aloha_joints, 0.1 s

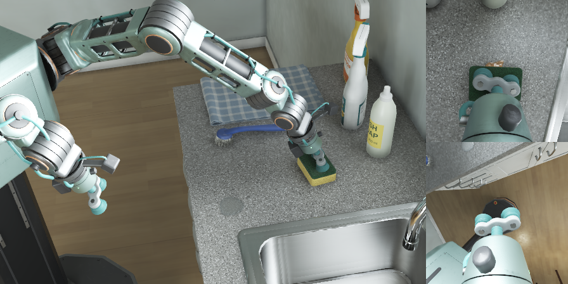R joints 128 25 76 112 56 -30 147, 455 -29 219, 3 34 -94, 66 -71 -24, 40. L joints 118 4 -24 78 -5 -19 -145, 678 471 31, 32 31 -89, 69 -73 -1, 40. Torso joints 688. Camera 1161 -500 1033, -49 58 -65, 80 60 -7
[2.059, 0.068, -0.412, 1.360, -0.087, -0.327, -2.537, 1.00, 2.235, 0.436, 1.332, 1.955, 0.983, -0.531, 2.573, 1.00, 0.688]

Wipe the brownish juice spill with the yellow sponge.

[2.080, 0.107, -0.420, 1.404, -0.086, -0.285, -2.584, 1.00, 2.235, 0.433, 1.333, 1.953, 0.983, -0.533, 2.574, 1.00, 0.688]
